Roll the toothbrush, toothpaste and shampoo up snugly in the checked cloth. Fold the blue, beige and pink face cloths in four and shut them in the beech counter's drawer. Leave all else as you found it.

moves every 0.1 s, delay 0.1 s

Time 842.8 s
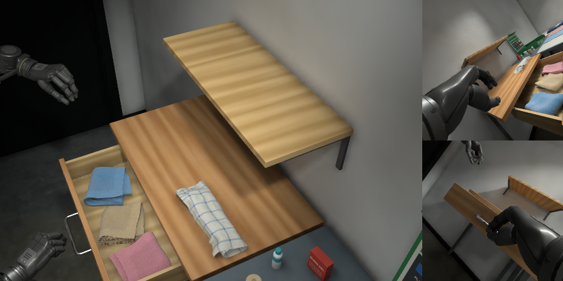C542 R390766442541567562537426556000t515542624i524551625m506550625r490541560l479541555e320739335 L388711534561574473432567529026t515474624i524433625m506433625r490460566l478461559e269675552

hold
hold
R502500499
R503500500
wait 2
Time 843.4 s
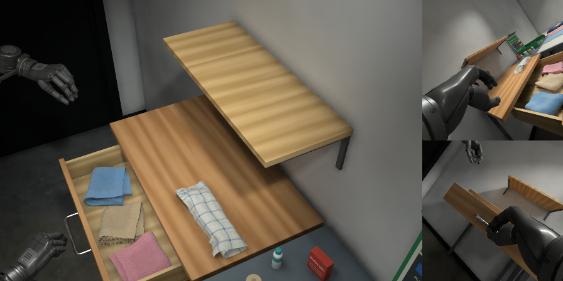C542 R391766442541567562537426556000t515542624i524551625m506550625r490541560l479541555e321739335 L388711534561574473432567529026t515474624i524433625m506433625r490460566l478461559e269675552

hold
R502500500
R504500501
R506500502500501500500
R508500503500502500500
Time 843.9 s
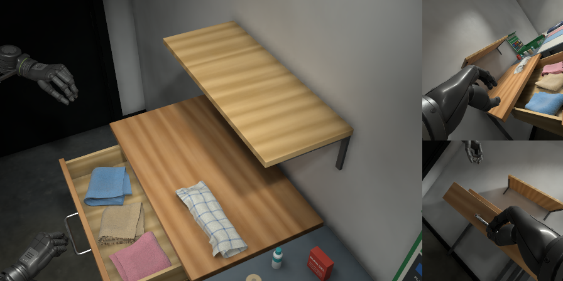C542 R392766443541567562537426556000t515542624i524551625m506550625r490541560l479541555e322739335 L388711534561574473432567529026t515474624i524433625m506433625r490460566l478461559e269675552

R510500505500502501500
R512500506499502501500
R514500506499502500500
R514500506500502500500
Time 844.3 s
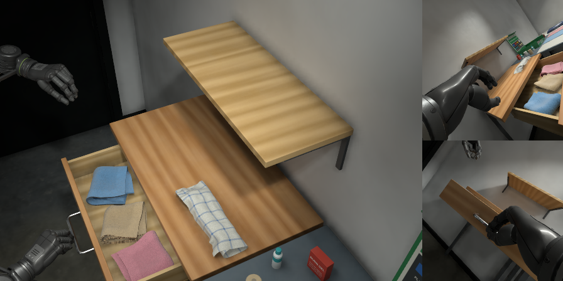C542 R396766445543568560539427555000t515542624i524550625m506549624r490541560l479541555e326742336 L388711534562574473432567529026t515474624i524433625m506433625r490460566l478461559e269675552

R514500506500503501500
R513500506499503501500
R513500506499502500500
R514500506500502500500e517507504
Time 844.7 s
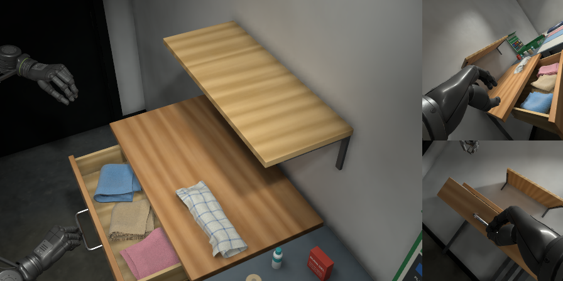C542 R401766447545569558542427554000t515542624i524550625m506549624r490541560l479541555e332745338 L388711534562574473432567529026t515474624i524433625m506433625r490460566l478461559e269675552

R514500507500503501500e517506505
R514500507e515506506
R514500506499502500500e513506507
R513500506499503500500e513506507
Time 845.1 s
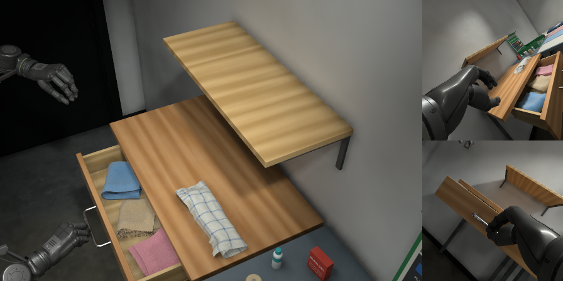C542 R406766450546569556544427553000t515542624i524550625m506549624r490541560l479541555e339748340 L388711534562574473432567529026t515474624i524433625m506433625r490460566l478461559e269675552

R513500506t501503499e513506507
R514500506500502501500e513505507
R514500506500502501500e512505508
R513500506500503501500e511505509
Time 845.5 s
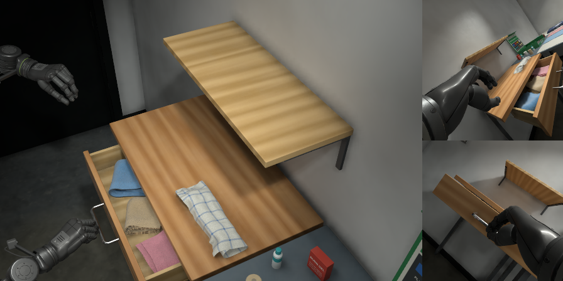C542 R411766453548570554546428552000t515541624i524550625m506549624r490541560l479541555e344750343 L388711534562574473432567529026t515474624i524433625m506433625r490460566l478461559e269675552

R513500506m500500501e511505509
R513500507499502500500e512504509
R514500507499503500500
R513500506500503501500
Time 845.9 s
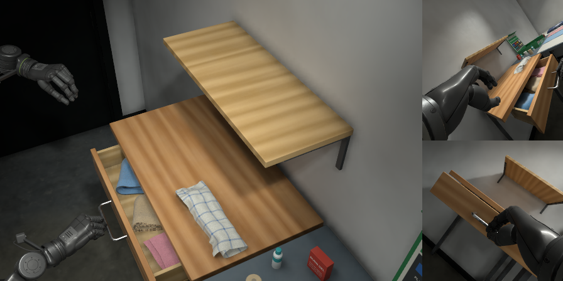C542 R417766455550570551548429551000t515541624i524550625m506548624r490541560l479541555e349752346 L388711534562574473432567529026t515474624i524433625m506433625r490460566l478461559e269675552

R513500506500502501500
R514500506500502501500
R514500506499502501500
R513500506499502500500
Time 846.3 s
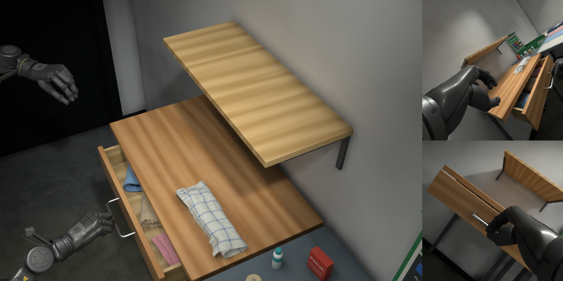C542 R422766458550571550551429549000t515541624i524550625m506549625r490541560l479541555e353753350 L388711534561574473432567529026t515474624i524433625m506433625r490460566l478461559e269675552

R513500506500502500500
R513500506500503501500
R513500507
R513500506499502501500
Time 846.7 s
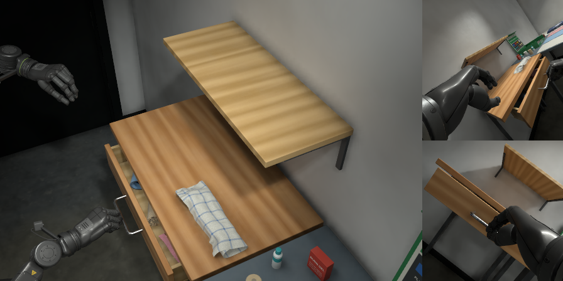C542 R427766461552571547553430548000t515541624i524550625m506548625r490541560l479541555e356755355 L388711534561574473432567529026t515474624i524433625m506433625r490460566l478461559e269675552

R512500505500502500500
R510500504500502500500
R507500503
R505500502
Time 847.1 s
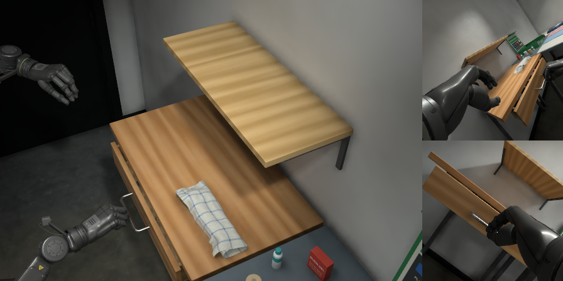C542 R431766463553572545554430547000t515541624i524550625m506548625r490541560l479541555e359756359 L388711534561574473432567529026t515474624i524433625m506433625r490460566l478461559e269675552

hold
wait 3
R502500500
R503500501
R505500501
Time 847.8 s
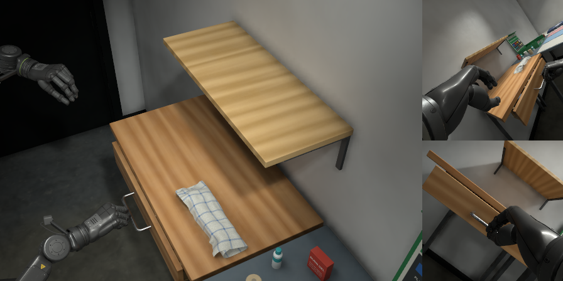C542 R432766463553572545554430547000t515541624i524550625m506548625r490541560l479541555e360756359 L389711534561574473432567529026t515474624i524433625m506433625r490460566l478461559e269675552

R506500502
R506500502
R505499502t500504499m500499499
R505499502500501500500
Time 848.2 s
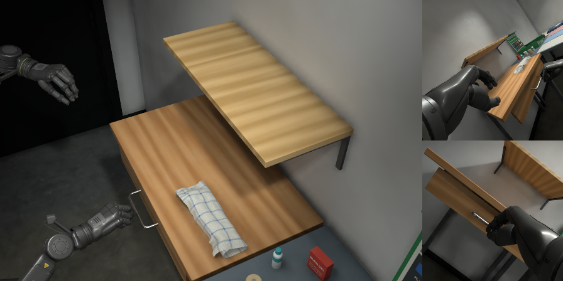C542 R434766464553572545554430547000t515541624i524550625m506549625r490541560l479541555e361756360 L389711534561574473432567529026t515474624i524433625m506433625r490460566l478461559e269675552

R505499502
R505499502
R506499502
R505500502
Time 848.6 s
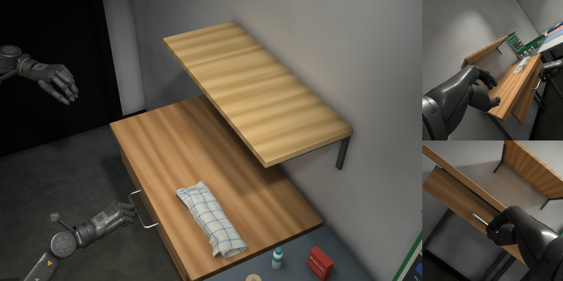C542 R436766465553572545555430547000t515542624i524551625m506550625r490541560l479541555e363756362 L389711534561574473432567529026t515474624i524433625m506433625r490460566l478461559e269675552

R505500501
R506500502e509499501
R507501502e509499500
R501500499t500504499e499500500
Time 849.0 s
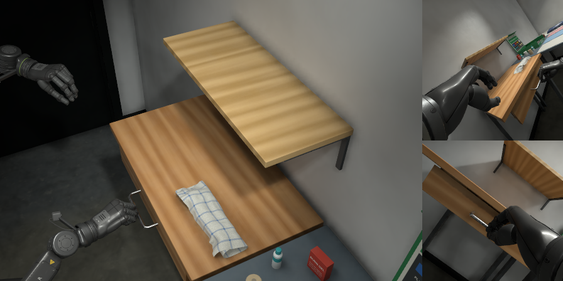C542 R437766466553572545555430546000t516541624i524550625m506546623r490541560l479541555e365756363 L388711534562574473432567529026t515474624i524433625m506433625r490460566l478461559e269675552

Rm500504502
R501501500
R502501500
hold
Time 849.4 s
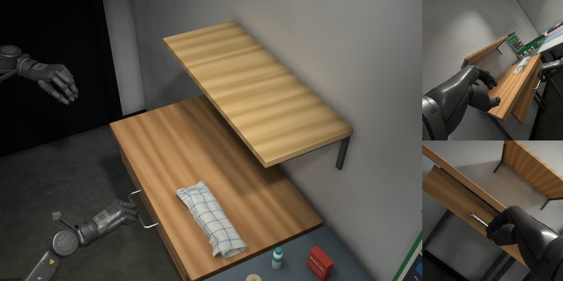C542 R437766466553572545555430546000t516541624i524550625m505547623r490541560l479541555e364756363 L389711534561574473432567529026t515474624i524433625m506433625r490460566l478461559e269675552

hold
R500501498t500503498
R496500496
R491499493
R485498490
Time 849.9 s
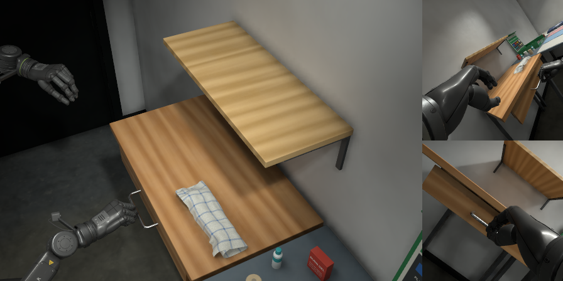C542 R436766465553572545555431546000t516541624i524550625m505549624r490541560l479541555e363756362 L389711534561574473432567529026t515474624i524433625m506433625r490460566l478461559e269675552

R483498489
R483498489
R487499492
R492499495
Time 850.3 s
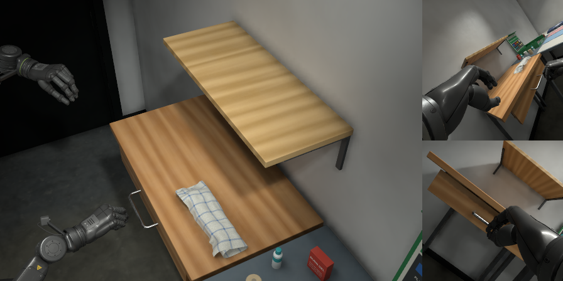C542 R430765461553572545555431546000t516541623i524550625m505549624r490541560l479541555e357755358 L389711534561574473432567529026t515474624i524433625m506433625r490460566l478461559e269675552

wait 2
R500500499
hold
Rt501503500 Lt500503500i500497500m500497500
R499499499t500490503i502511503m501513504r500500501l500500501 Lt500508500i500491500m500491500
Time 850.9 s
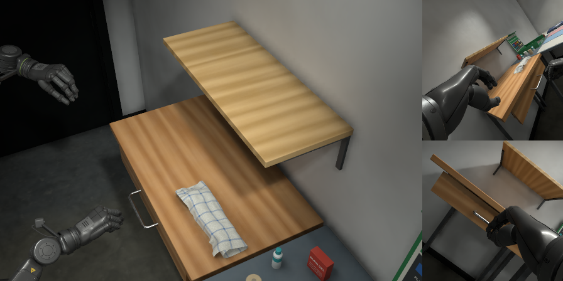C542 R427765460553572545555430546000t516541623i524550625m505549624r490541560l479541555e355755356 L389711534561574473432567529026t515474624i524433625m506433625r490460566l478461559e269675552

R498498498500499500500t500465503i503534504m502534505r500499503l501498503 Lt500514500i500486500m500486500
R497496496500497500500t500450500i501546501m501551502r500498504l500499504 Lt500517500i500483500m500483500
R496494494501497500500t500457497i499541497m500539499l500499504 Lt500518500i500483500m500483500
R494492492501496500500i497525495m499526496r500500502l500500502 Lt500518500i500483500m500482500
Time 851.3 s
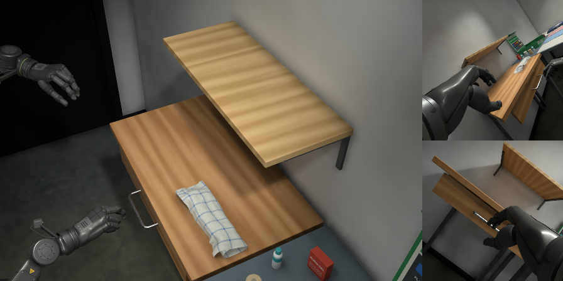C542 R426764459552572546554431548053t516512627i527580629m507580629r491540563l479539557e355755355 L389711534561574473432567529053t515487625i524419625m506419625r490460566l478461559e269675552

R493491491501495500500t499491497l500500501 Lt500518499i500483500m500482500
R493490491500495500500r500501501 Lt500514498m500485500
R493490492500495500500 Li500494499
R494489492500495500500t500499500i500501500 Li500497499
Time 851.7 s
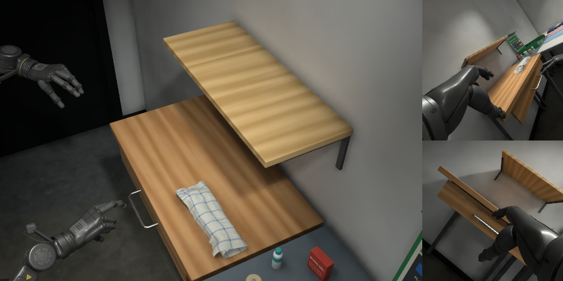C542 R423761456549571550551430550096t515489623i524605624m506606626r491540565l479539559e358752347 L389711534561574473432567529096t515509624i524397625m506397625r490460566l478461559e269675552

R495489492501496500500
R496489492501496500500
R496489492500495500500
R497489493500495500500
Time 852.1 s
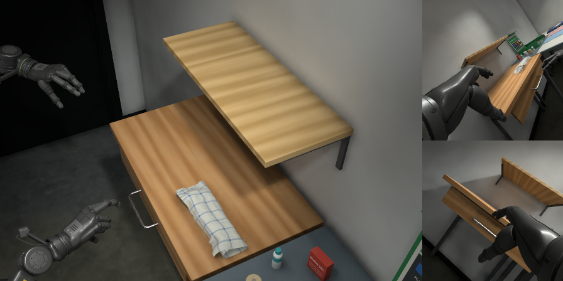C542 R421756453546571553547430553096t515487623i524605625m506606625r491540566l479539559e362749341 L389711534561574473432567529096t515512623i524395624m506393625r490460566l478461559e269675552

R497488493500496500500
R497488493500496500500
R498488493500495500500
R499488493500495500500
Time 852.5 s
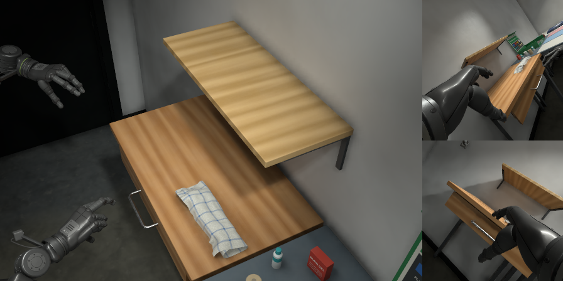C542 R419751450543571556543430556096t515488623i524605625m506606625r491540566l479539559e368744334 L389711534561574473432567529096t515512623i524395624m506393625r490460566l478461559e269675552

R499487493500496500500
R498487493500496501500
R499487493499496501500
R499486493499496500500e520482487
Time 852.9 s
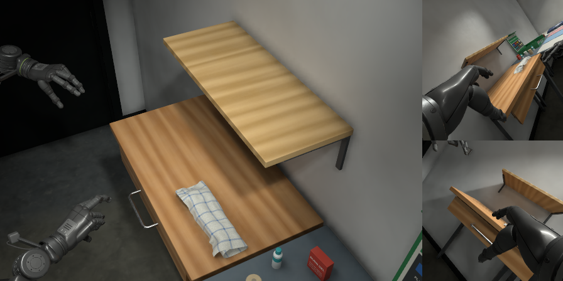C542 R418746448538571559540430559096t515488623i524605625m506606625r491540566l479539559e374739329 L389711534561574473432567529096t515512623i524395624m506393625r490460566l478461559e269675552

R500486494499496500500e519482488
R500486494499496501500
R500486494499496501500
R501488494500497501500
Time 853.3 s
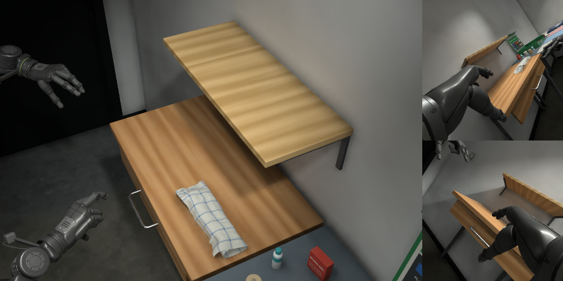C542 R417740445534573560537431563096t515488623i524605625m506606625r491540566l479539559e382731324 L389711534561574473432567529096t515512623i524395624m506393625r490460566l478461559e269675552

R501490496500497500500
R501492497
R501495498500499500500
hold
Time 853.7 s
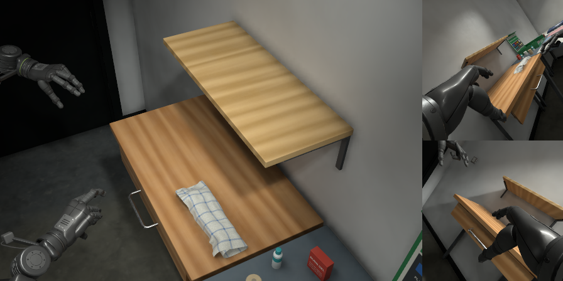C542 R417736444532573561534432564096t515488623i524605625m506606625r491540566l479539559e386725321 L389711534561574473432567529096t515512623i524395624m506393625r490460566l478461559e269675552

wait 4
L501500500
hold
hold
hold
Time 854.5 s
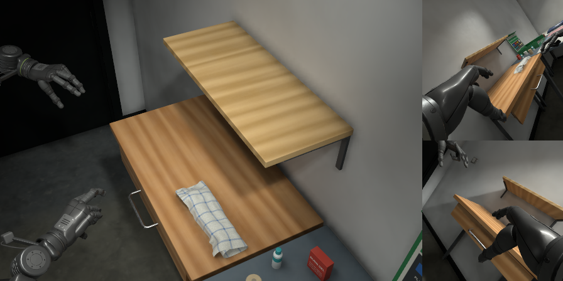C542 R417736443531573561534432565096t515488623i524605625m506606625r491540566l479539559e386725321 L389711534561574473432567529096t515512623i524395624m506393625r490460566l478461559e269675552

hold
hold
hold
hold
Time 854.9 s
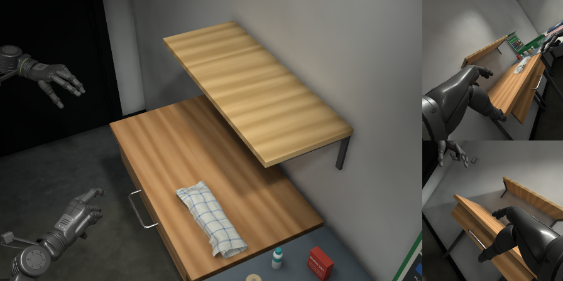C542 R417736443531573561534432565096t515488623i524605625m506606625r491540566l479539559e386725321 L389711534561574473432567529096t515512623i524395624m506393625r490460566l478461559e269675552

hold
hold
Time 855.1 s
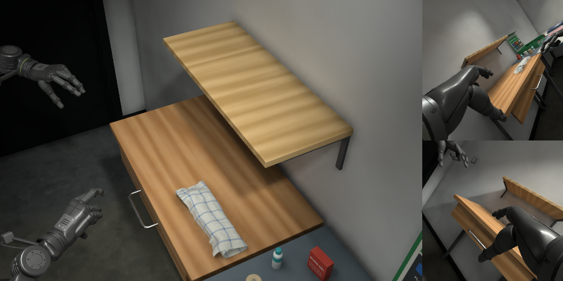C542 R417736443531573561534432565096t515488623i524605625m506606625r491540566l479539559e386725321 L389711534561574473432567529096t515512623i524395624m506393625r490460566l478461559e269675552

hold
hold
hold
hold
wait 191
done
